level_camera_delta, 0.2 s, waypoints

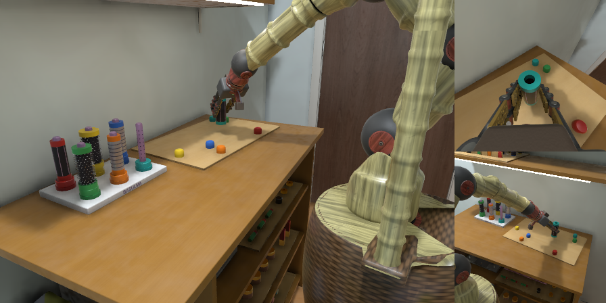R -27 292 1209, -28 66 70, 93 0 38, 38. Camera 390, 0 36 93, 100 1 0

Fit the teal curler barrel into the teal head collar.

R488483475500496500488
